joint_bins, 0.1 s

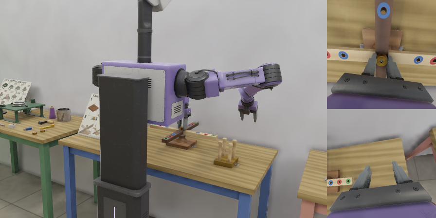R joints 115 64 48 102 57 49 36, 612 -351 227, 57 1 -82, 1 -100 0, 61. L joints 89 7 63 56 83 79 -166, 597 52 116, 0 0 -100, 17 99 0, 30. Torso joints 833. Base. Camera -1079 -696 636, 86 46 -22, 47 -88 3

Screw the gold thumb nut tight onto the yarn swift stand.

128 128 128 128 128 128 128 165 128 128 128 128 128 128 128 112 128 128 128 128
